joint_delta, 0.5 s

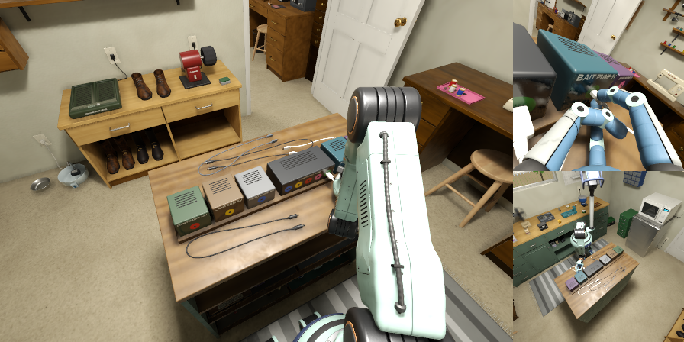R joints 34 53 131 13 -95 98, 404 -369 914, 68 -73 -8, -73 -68 -3, 15, tips 0 28 101, 8 1 142, -11 2 143. Torso joints 279. Base. Camera 42 177 1527, 60 -28 -75, -43 -90 0

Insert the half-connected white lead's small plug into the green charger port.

R506501506493491502498t500500500i484495490m517496491 B500500500
